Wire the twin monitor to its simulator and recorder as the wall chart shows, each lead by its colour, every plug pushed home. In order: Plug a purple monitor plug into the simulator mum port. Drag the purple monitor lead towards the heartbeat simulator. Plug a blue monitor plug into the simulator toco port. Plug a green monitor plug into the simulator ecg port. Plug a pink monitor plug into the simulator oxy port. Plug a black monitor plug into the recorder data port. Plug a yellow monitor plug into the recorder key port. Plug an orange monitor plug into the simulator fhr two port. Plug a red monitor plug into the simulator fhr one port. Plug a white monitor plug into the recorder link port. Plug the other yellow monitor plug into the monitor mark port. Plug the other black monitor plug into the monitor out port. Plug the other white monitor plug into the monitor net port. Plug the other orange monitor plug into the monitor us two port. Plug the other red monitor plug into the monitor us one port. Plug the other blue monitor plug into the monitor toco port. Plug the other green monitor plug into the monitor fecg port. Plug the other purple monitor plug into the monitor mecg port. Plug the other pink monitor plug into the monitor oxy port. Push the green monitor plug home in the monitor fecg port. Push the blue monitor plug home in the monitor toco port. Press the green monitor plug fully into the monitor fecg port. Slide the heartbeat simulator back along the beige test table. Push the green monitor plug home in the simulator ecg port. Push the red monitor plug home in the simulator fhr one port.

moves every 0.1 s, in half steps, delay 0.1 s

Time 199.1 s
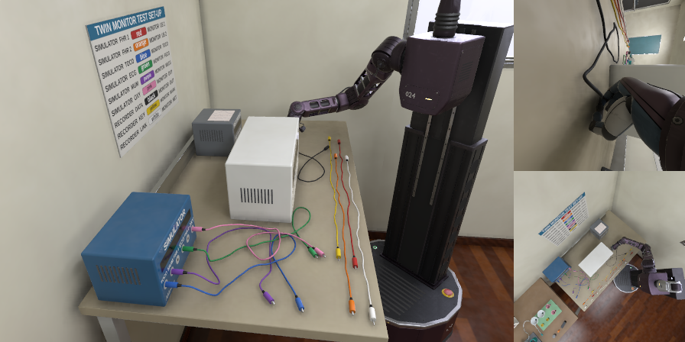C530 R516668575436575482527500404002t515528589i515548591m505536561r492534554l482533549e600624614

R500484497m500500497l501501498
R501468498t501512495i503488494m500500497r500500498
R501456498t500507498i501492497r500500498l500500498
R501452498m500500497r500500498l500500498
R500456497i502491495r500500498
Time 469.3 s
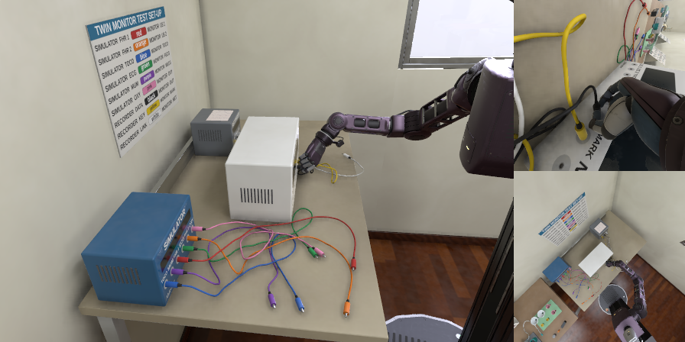C530 R531656524430566527486524404002t516529589i516550592m505538553r492535547l482535542e627620524

R484502506493502503500
R483502507
R482502504507500500500
R482502504
R483502507493500503500
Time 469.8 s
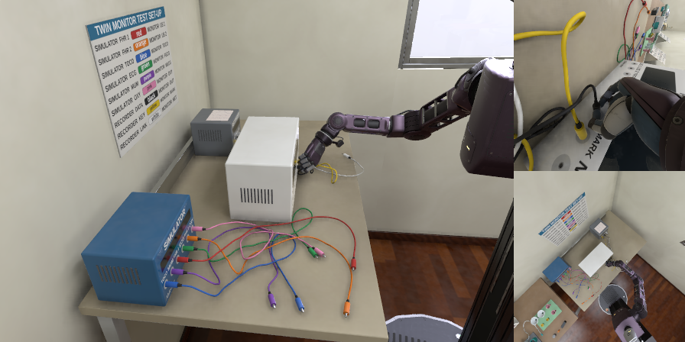C530 R531656524430565530486528405002t517529589i516550591m505538553r492535547l482535542e627620524

R485502507479502505500
R489502505485502504500
R493504503
R496504499
R497504498
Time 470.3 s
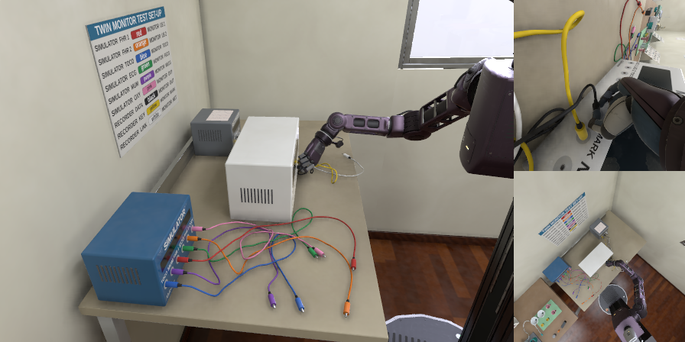C530 R531656524429566524485519403002t517529589i515550592m505538553r492535547l482535542e628620524

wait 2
R497504500t500514492i503484490r500501500
Rt500505498i501494497
R500504500t500499500i500501500r500499500
R500500500t500497500i500503500r500499500
R500488500t500495500i499504500
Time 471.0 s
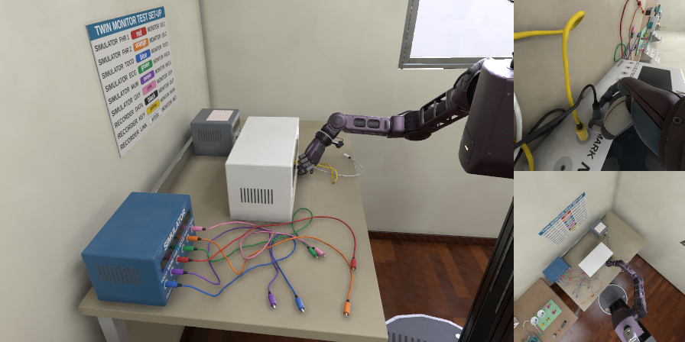C530 R531656524429566524485519403003t516529589i515551592m505538553r492535547l482535542e628620524

R501474498
R511460495t500498500i500503500m500500501r500500501l500500501
R517454493t499499501i500501500m500499504l501498502
R522458493m500500505r500499505l500499503
R522468493t499499501m500500505r500499504l500498505
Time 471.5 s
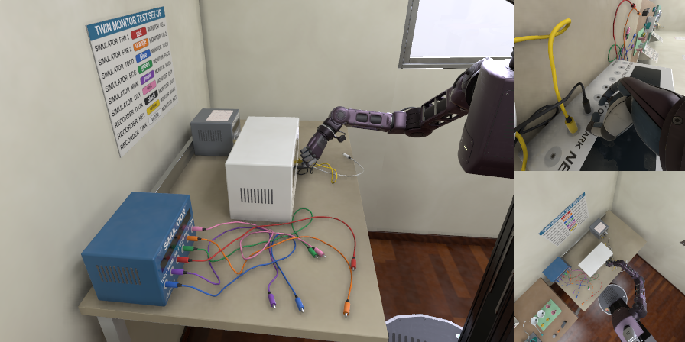C530 R533648524429566524485519403009t516525590i515555592m505537555r492535548l482534544e632617527

R513482495t499500501m500500505
Rm500499504r500500504l500500503
Rt499500500l501500501
Rr500500502l501500501
R503500500t500498500i500502500m500500501r500500501l500500501
